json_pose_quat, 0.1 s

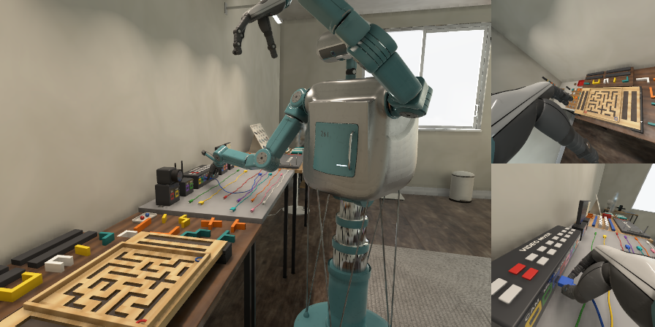R 252 -755 49, 31 -44 -84, -78 -62 4, 6, tips 16 33 124, 16 61 125, 7 46 62. L 559 99 574, 0 0 -100, -100 0 0, 96, tips 15 12 123, 21 -106 124, 4 -106 125. Base. Camera 1066 794 436, -55 -81 -18, -83 56 0
{"right": {"position": [0.252, -0.755, 0.049], "rotation": [0.139, 0.866, -0.413, 0.246], "gripper": 0.006, "thumb": [0.016, 0.033, 0.124], "index": [0.016, 0.061, 0.125], "middle": [0.007, 0.046, 0.062]}, "left": {"position": [0.559, 0.099, 0.574], "rotation": [0.001, 0.707, -0.707, 0.000], "gripper": 0.096, "thumb": [0.015, 0.012, 0.123], "index": [0.021, -0.106, 0.124], "middle": [0.004, -0.106, 0.125]}, "base": [0.000, 0.000, 0.000]}

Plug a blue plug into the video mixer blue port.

{"right": {"position": [0.255, -0.755, 0.049], "rotation": [0.139, 0.853, -0.438, 0.248], "gripper": 0.000, "thumb": [0.019, 0.050, 0.118], "index": [0.018, 0.044, 0.119], "middle": [0.007, 0.046, 0.061]}}
